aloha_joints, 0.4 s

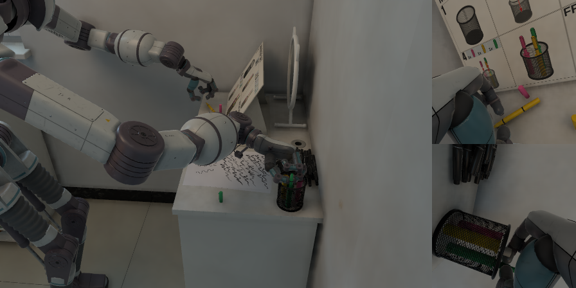R joints 79 19 -89 70 -10 -93 31, 865 -203 113, 15 -94 -30, 99 15 4, 0, tips 24 45 133, 27 70 135, 9 56 80. L joints 21 57 -20 111 24 -65 56, 613 447 50, 1 0 -100, -94 -35 -1, 10, tips 24 -37 133, 26 -80 135, 9 -54 92. Torso joints 512. Base. Camera 612 -1067 864, 3 82 -57, 100 -5 -2
[0.370, 1.001, -0.343, 1.934, 0.418, -1.128, 0.971, 0.08, 0.024, -0.037, 0.133, 0.026, -0.080, 0.135, 0.009, -0.054, 0.092, 1.370, 0.339, -1.555, 1.226, -0.182, -1.626, 0.545, 0.00, 0.024, 0.045, 0.133, 0.027, 0.070, 0.135, 0.009, 0.056, 0.080, 0.512, 0.000, 0.000, 0.000]

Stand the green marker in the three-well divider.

[0.370, 1.001, -0.343, 1.934, 0.418, -1.128, 0.971, 0.08, 0.024, -0.036, 0.133, 0.026, -0.079, 0.135, 0.009, -0.054, 0.092, 1.370, 0.339, -1.555, 1.225, -0.182, -1.626, 0.545, 0.02, 0.024, 0.040, 0.133, 0.027, 0.073, 0.135, 0.009, 0.056, 0.080, 0.512, 0.000, 0.000, 0.000]
